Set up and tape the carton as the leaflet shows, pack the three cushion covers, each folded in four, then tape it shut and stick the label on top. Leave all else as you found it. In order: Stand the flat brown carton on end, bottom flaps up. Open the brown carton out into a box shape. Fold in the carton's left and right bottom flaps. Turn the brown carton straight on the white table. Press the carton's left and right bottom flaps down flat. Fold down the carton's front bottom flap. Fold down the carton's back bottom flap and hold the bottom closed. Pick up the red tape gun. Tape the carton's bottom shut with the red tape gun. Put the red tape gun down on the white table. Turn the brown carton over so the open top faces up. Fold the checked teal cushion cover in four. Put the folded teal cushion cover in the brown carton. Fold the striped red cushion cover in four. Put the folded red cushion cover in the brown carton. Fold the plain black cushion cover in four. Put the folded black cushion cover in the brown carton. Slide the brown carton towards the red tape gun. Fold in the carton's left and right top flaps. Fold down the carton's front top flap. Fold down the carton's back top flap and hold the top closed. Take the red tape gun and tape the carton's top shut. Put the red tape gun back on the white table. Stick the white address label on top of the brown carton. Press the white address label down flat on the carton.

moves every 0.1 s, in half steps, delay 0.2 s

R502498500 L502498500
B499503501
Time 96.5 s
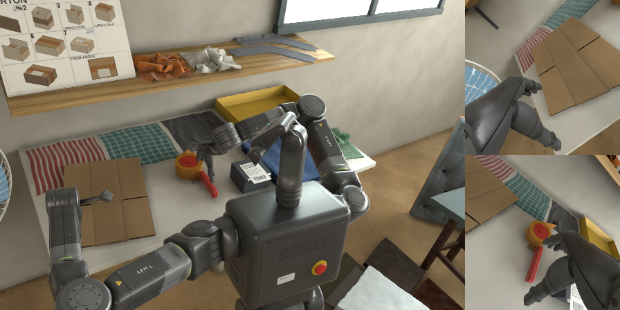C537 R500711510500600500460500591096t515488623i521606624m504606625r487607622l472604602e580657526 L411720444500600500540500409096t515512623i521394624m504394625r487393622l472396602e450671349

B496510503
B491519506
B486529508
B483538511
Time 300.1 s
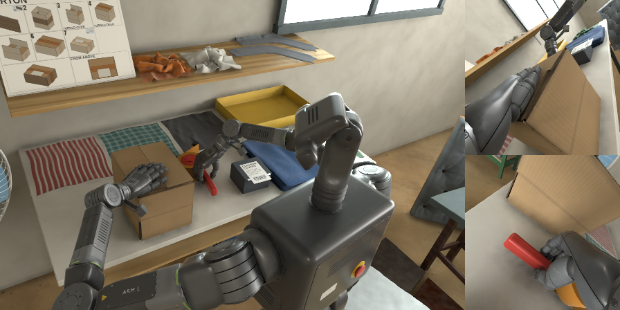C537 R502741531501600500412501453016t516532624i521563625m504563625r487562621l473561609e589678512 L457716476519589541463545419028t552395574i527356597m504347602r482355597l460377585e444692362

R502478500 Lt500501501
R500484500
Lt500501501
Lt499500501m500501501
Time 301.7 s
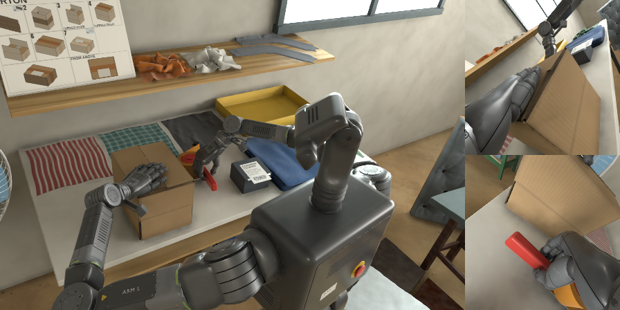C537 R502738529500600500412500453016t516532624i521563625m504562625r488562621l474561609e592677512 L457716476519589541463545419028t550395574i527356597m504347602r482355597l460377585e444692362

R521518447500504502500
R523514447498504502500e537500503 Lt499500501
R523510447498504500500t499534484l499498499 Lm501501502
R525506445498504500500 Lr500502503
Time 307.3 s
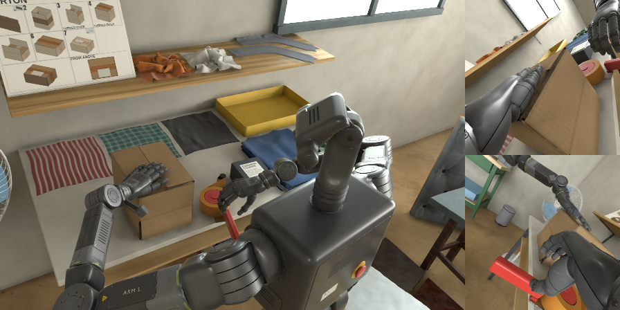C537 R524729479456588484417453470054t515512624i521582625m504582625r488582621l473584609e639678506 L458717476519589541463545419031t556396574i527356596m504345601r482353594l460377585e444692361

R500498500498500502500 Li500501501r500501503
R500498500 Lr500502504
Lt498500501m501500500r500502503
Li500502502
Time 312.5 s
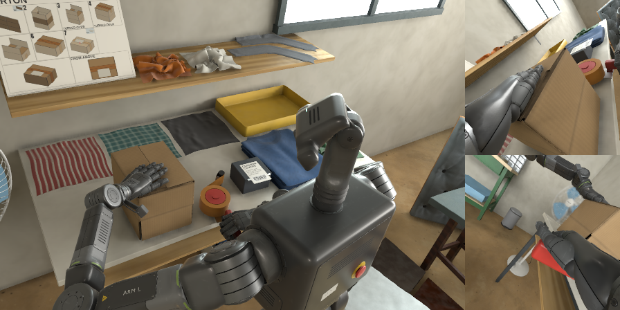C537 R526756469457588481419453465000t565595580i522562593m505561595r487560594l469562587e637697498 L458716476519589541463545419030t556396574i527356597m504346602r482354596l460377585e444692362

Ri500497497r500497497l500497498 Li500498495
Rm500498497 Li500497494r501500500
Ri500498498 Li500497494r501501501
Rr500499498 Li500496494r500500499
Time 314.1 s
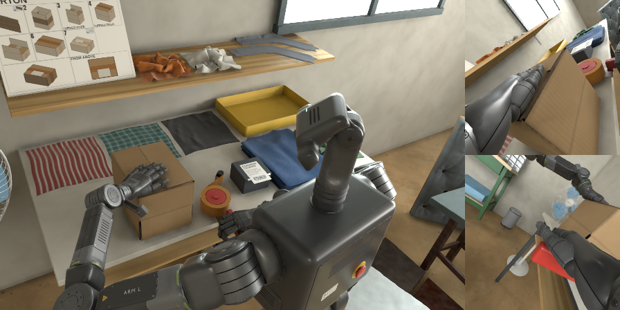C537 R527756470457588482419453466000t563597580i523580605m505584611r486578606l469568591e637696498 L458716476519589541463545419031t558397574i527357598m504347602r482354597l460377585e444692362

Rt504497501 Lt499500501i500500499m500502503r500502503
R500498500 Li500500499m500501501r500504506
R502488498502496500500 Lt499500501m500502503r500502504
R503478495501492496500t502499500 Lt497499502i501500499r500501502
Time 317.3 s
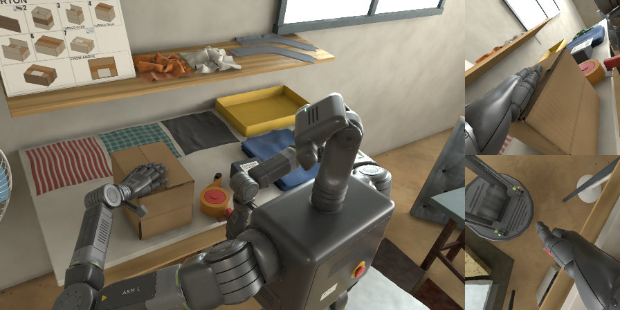C537 R544750472560577522432564464000t564596580i523580605m505584611r486578606l468569591e594678512 L457717476519589541463545419030t555396574i527356596m505346601r482354596l460377585e444692362

Lt502502501
R500498500502498500500 Lt502502501m499502502r500501502
R501494504505496493500 Lt502502501i499500500
R502490510507492484500 Lt501501501i499501501
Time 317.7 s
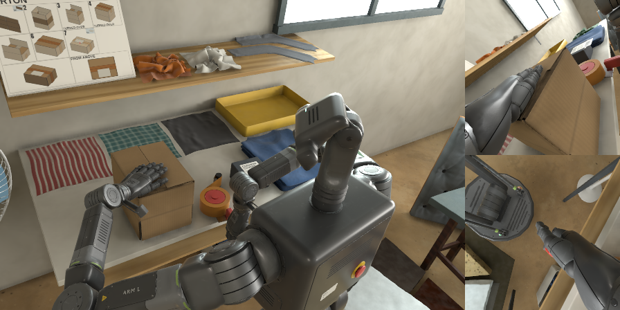C537 R544750472561576523433564464000t564596580i523580605m505584611r486578606l468569591e593678512 L457717476519589541463545419030t555396574i527356597m505346602r482354597l460377585e444692362

R502488510509492480500 Lt504502501r500501501
R501488508511496480500l499499499 Li500501500
R503486504513498479500
R505484503511500480500 Li500501501r501500500
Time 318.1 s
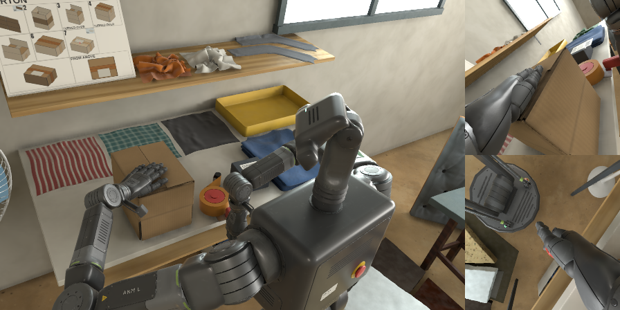C537 R544748474568568529442573464000t564596580i523580605m505584611r486578606l469569591e588677512 L457716476519589541463545419031t556397574i527356597m505346602r482354597l460377585e444692362

R504488501506500487500 Lt501501501i500502502m499502503r500501500
R502494502503500495500
Lt501500501m499502502r500502502
Rl501499500 Li500501502r500503502
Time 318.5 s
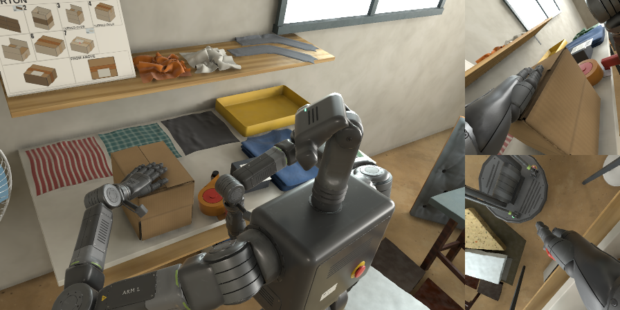C537 R545746475575557533452582469000t564596580i523580605m505584611r486578606l468569591e581676510 L457717476519589541463545419031t557397574i527357597m504346602r482355596l460377585e444692362

Rt501500500 Lt500500501r500503503
Lm500502502
Ri499487493m500486492r501486492 Lt500500501m500503502
Rt499500500 Lt501501500
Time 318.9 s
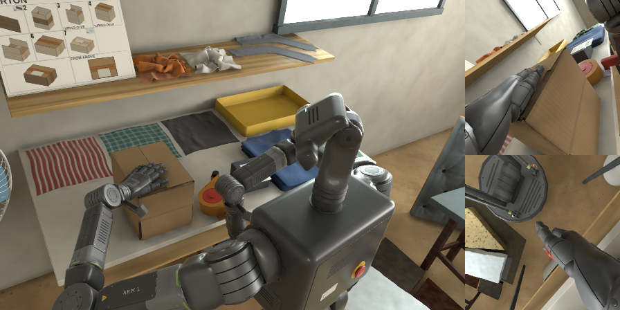C537 R545746475575557534452582469000t566595580i523580605m505584611r486578606l468569591e581676510 L457717476519589541463545419030t557397575i527357597m504347602r482356597l460377585e444692362

Ri500488492m500487491r501487492 Lt499500500i500501501m500502502r500502503
Ri500490491m500489490r501490490 Lt497499500m500503503
Ri500496496m500490490r500491490 Lt494498501
Ri500503503m500491489r500492489 Lt497499501m500503504r500501501
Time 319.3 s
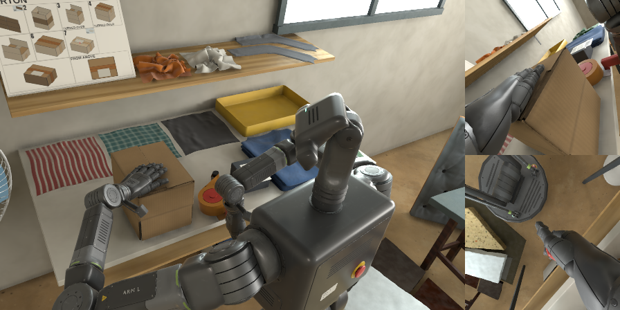C537 R545746475575557534452582469000t565595580i523566596m505568601r488562596l468569591e581676510 L457717476519589541463545419030t558397574i527357597m504347602r482356598l460377585e444692362

Ri500505505m500493489r500502503 Lt500501501i500501500
Rm500493488
Rm500493488 Lm500501502r501501501
Ri500498498m500500499r500499498l501495496 Lt501501501m500501501
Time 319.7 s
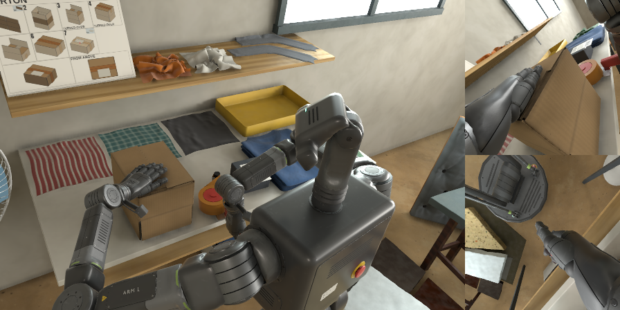C537 R545746475575557533452582469000t565595580i523566597m505556586r488556590l468568591e581676510 L457717476519589541463545419028t554396574i527357597m504348603r482356598l460377585e444693362

Ri500497498m500500499r500498498 Lt502501501i500499500
Ri500496497m500500498r500498497l500496497 Lm500501500r500501502
Ri500496496r500497497l500496498 Lt500500501i500500501m500501501
Ri500496496m500499497r500497496l500496497 Lt501501500i500500501r500501502
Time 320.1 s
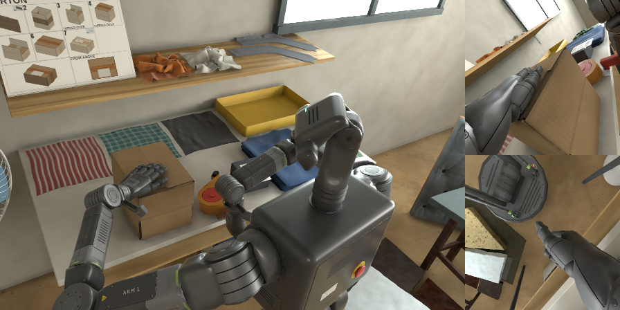C537 R545746475575557533452582469000t565595580i522564595m505553582r488557590l469565588e581676510 L457717476519589541463545419030t555396574i527356597m504347602r483355597l460377585e444692362

Ri500496496m500499497r500497496l501496497 Li500500499m500502503r500501501
Ri500497496m500499497 Li500502502m500502502r500502503
Ri500497497m500499497r500498497 Lt500500501i500504504r500503503
Ri500498497m500499497r500498497 Lt502501501i500499498r499502502
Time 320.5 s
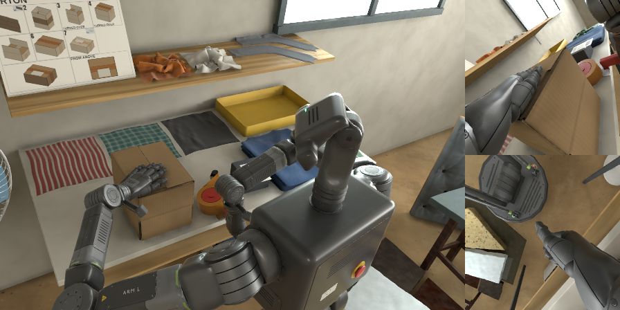C537 R545746475575557533452582469000t566595580i523559589m505551579r488553585l469561586e581676510 L457717476519589541463545419029t554396574i527357598m504347602r483355598l460377585e444692362

Ri500498497m500499497 Lt500500501m500501501
Ri500498497m500499496r500498497 Lt501501500m500501502r499500500
R500492500i500498497 Li501499497
R500482502i500498497r500499497 Li501499497m501501501
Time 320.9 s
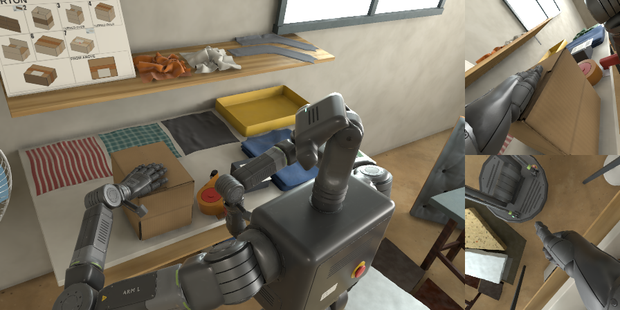C537 R545746475575557533452582469000t566595580i523556586m505549578r488551582l470561586e581676510 L457717476519589541463545419029t555396574i526357598m504347603r482356598l460377585e444693362

R499474504i500498497m500499496r500499497 Lt503501501i501499496m501500500r500500499
R499472504i500498497 Lt504501501
R499472504i500498497r500499497 Li500501498m500501501r500501500
R499472504i500498497m500499496r500499497 Lt500500501r500501502
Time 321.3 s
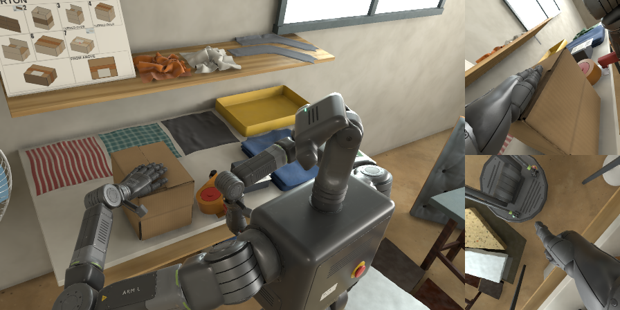C537 R544742476575557533452582469000t566595580i522553583m505548576r488550580l470561586e581674511 L457717476519589541463545419031t557397574i527357595m505346601r482355596l460377585e444692362

R497470505503500504500i500499497 Lt501501501i500499500
R497470505i500499497r500499497 Lt500501501
R497470505505500505500i500499497 Lt498500501i500499501
R499470504i500499497r500499497 Lt499500501i499502503r500501501
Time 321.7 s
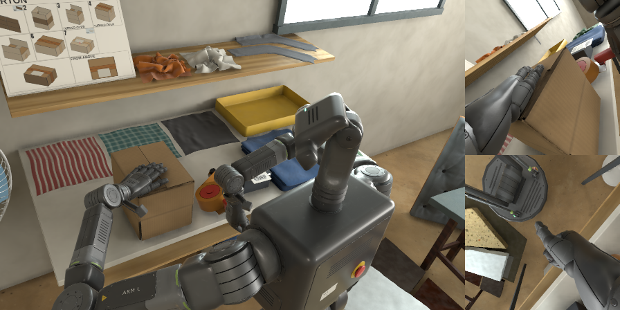C537 R544736477575557533452582468000t566595580i522551580m505546575r488549578l470561586e581671511 L457717476519589541463545419031t557397574i527356595m505346601r482354597l460377585e444692362

R500476502i500499497m500500496e501482504 Li500501502m499502503r500502502
Ri500499497e500486502 Lt499500501i500501501r500501501
Ri500499497r500499497 Lt500500501r500502502
Ri500499497m500500496 Lm500503503
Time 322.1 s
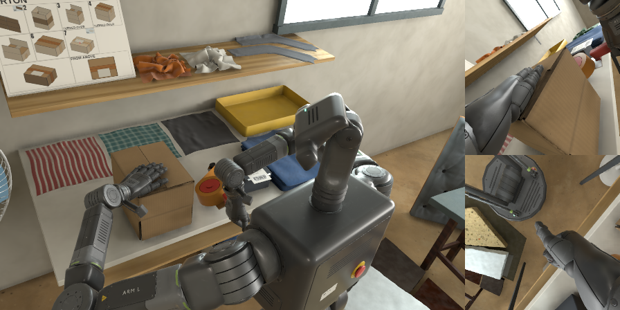C537 R543732478575557533452582469000t566595580i522549579m505546574r488549578l470561586e581669512 L457717476519589541463545419031t557396574i527356596m504346601r482354597l460377585e444693362

Ri500499497 Lm500504504r500502502
R500496500503500506500i500499497 Lt499500501i500501501m500503503
R500494500i500499497m500500496r500499497 Li500500501m500502502
R498480500501502508500i500499497 Li500500501m500502501
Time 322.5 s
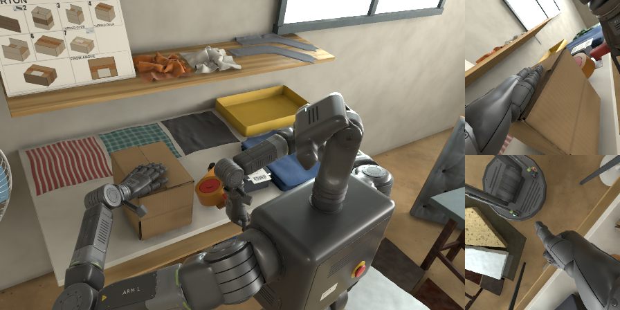C537 R543732478575557533452582469000t566595580i522548578m505546574r488548577l470561586e581668512 L457717476519589541463545419030t556396574i527357596m504347602r482355597l460377585e444692362

R496462499497504509500i500499497 Lt500501501
R489440496494508513500i500499497 Li500500499
R485426495491512516500i500499497m501500496 Lt499500501i500501501m500501502
R481420497487514517500i500499497r500499497 Li500501500m500501501
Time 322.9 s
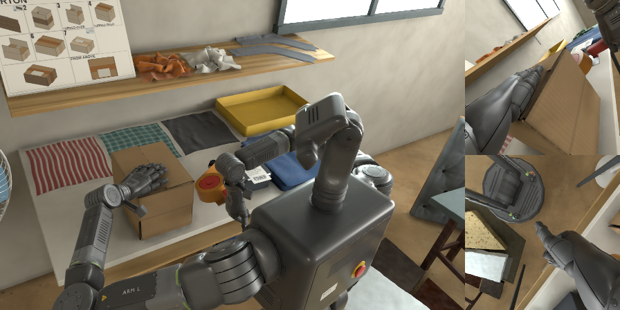C537 R542727477574560530449580467000t566595580i522547577m505545574r488548577l470561586e582667512 L457717476519589541463545419030t556396574i527356597m504347602r482355597l460377585e444692362

R479424498485514517500 Lm500502502
R477430498485514517500i500499497m500500496 Lm500502503
R475434498485516517500 Lt500501501i500501501m500501502r501501502
R476440500485516517500i500499497e515480503 Lm500503503
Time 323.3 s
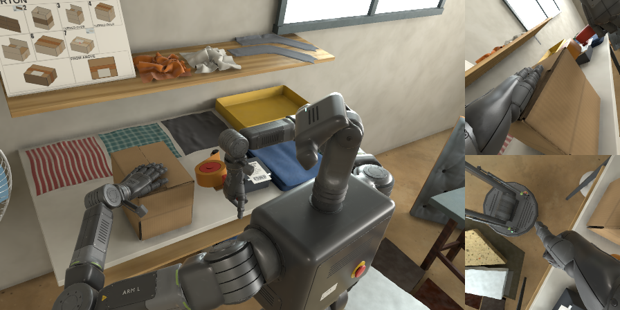C537 R538712476570570515438570464000t566595580i522546576m505545574r488548577l470561586e587661514 L457717476519589541463545419030t556396574i527357596m504347601r482355597l460377585e444692362

R474444503483516519500m500500496r500499497l500498499e513484502 Lt499500501i500501502m500502503
R474446503483514519500i500499497e515488503 Lr500501500
R474448505485514519500e513490502 Lm500502502r500501501
R474450505485514519500e513492502 Li499500500
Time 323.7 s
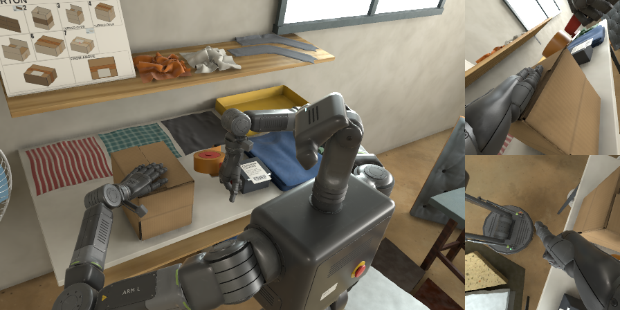C537 R531700476562578497427557463000t566595580i522545576m505544573r488547577l470560586e590658515 L457717476519589541463545419030t556396575i527357597m504346602r483355598l460377585e444692362

R475452507485516517500i500499497l500498498e513494502 Lt500501501m500504504r500502502
R475454507485516517500r500499497e511498502 Lm500502502
R477454508485514519500e513496502 Lt499500501
R477454508487514519500i500499497m500500496e513498502
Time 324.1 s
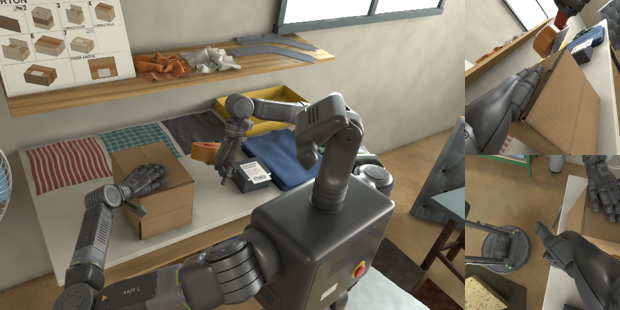C537 R525691476552583479417543465000t566595580i522545575m505544573r488547577l469559586e593657516 L457717476519589541463545419030t556396575i526356597m504347602r482355598l460377585e444692362

R479454510487514519500e508498501
R480454514485514517500r500499497e513500502 Lt499500500i501500500
R482454515485514517500e514498501 Lt500501500
R485454517485516519500e514500501 Lt499500500
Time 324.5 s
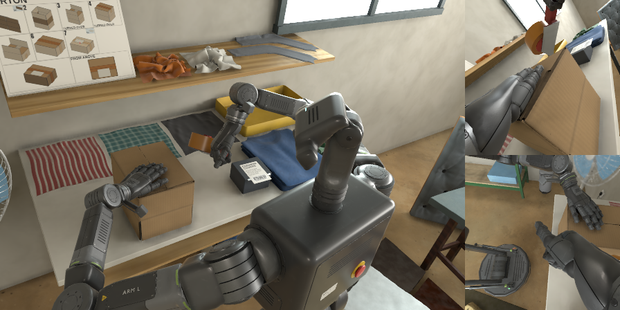C537 R520681478539584463409529469000t566595580i522545575m505544573r488546576l469559586e595657516 L457717476519589541463545419030t556396575i526356597m504347602r482356598l460377585e444692362

R487452517487514519500i500499496e514500501 Lt499500501
R487454519485514519500r500499496e514502501 Lt500500501
R485454521485514519500e514502501 Lt499500501m500501502
R486454523485516517500e514502501 Lt500501501
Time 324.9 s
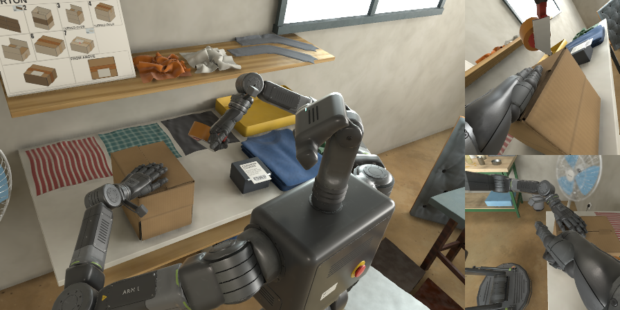C537 R515671481523581446403512477000t566595580i522544575m505544573r488546576l469559586e599658516 L457717476519589541463545419029t555396574i527356597m504347602r482355598l460377585e444692361

R486456523487516517500m500500495e508504501 Lm500501501r501501502
R486456525487514517500e510502500 Lt501501501
R486458525485514517500 Lt499500501
R484460525485514517500 Lt499500501r500501500
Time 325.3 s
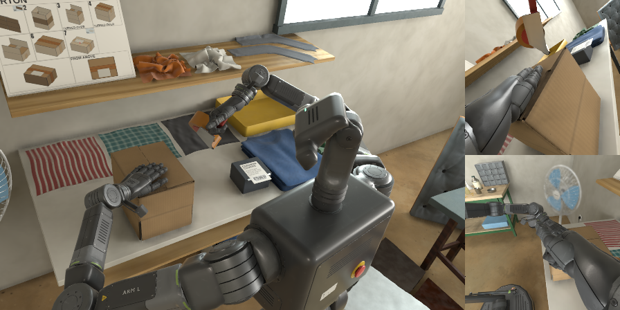C537 R511662486507575434401498487000t566595580i522544575m505543573r488545575l469559586e602659516 L457717476519589541463545419030t555396574i527356596m504346602r483355597l460377585e444692361

R484460525485514517500 Lt500500501m500502502r499500500
R484460525487514517500 Lt501500500r500501501
R485462527487516517500 Li499501501
R485462527485516517500r500500496 Lt501501500
